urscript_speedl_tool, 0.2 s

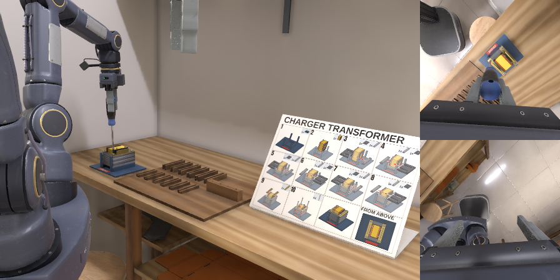R -40 12 615, 0 100 0, 20 0 -98, 110. L -330 252 1413, 4 100 0, 4 0 100, 31. Base. Camera 493, 1 25 97, 100 -3 0

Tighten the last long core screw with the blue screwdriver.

speedl(in_tool([0.000, 0.000, 0.000, 0.00, 0.00, 0.00]), a=5) # right
rq_move(0) # right
speedl(in_tool([0.006, -0.002, 0.022, 0.05, 0.01, 1.02]), a=5) # left
rq_move(204) # left
set_base([0.000, 0.000, 0.00])
